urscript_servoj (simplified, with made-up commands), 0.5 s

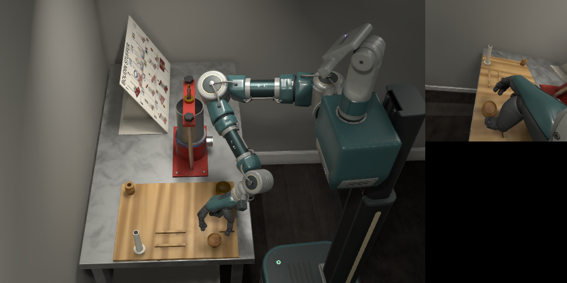R joints 85 17 -115 125 32 -89 151, 422 73 101, 14 34 -93, 91 -42 -2, 60, tips 15 9 124, 24 84 125, 6 84 125, -10 40 66, -22 39 59. Torso joints 685. Base. Camera 518 886 1428, -7 -66 -75, -99 11 0
servoj([1.4841, 0.2999, -2.0089, 2.1796, 0.5589, -1.5468, 2.6357])
rq_move(95)
set_thumb([0.015, 0.009, 0.124])
set_index([0.024, 0.084, 0.125])
set_middle([0.006, 0.084, 0.125])
set_ring([-0.010, 0.040, 0.066])
set_little([-0.022, 0.039, 0.059])
set_torso([0.685])
set_base([0.000, 0.000, 0.0000])

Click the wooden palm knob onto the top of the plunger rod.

servoj([1.4015, 0.2944, -2.0145, 2.1311, 0.4837, -1.5455, 2.6200])
rq_move(94)
set_index([0.024, 0.085, 0.125])
set_middle([0.006, 0.085, 0.125])
set_little([-0.021, 0.039, 0.059])
set_torso([0.686])
set_base([0.000, 0.000, -0.0004])
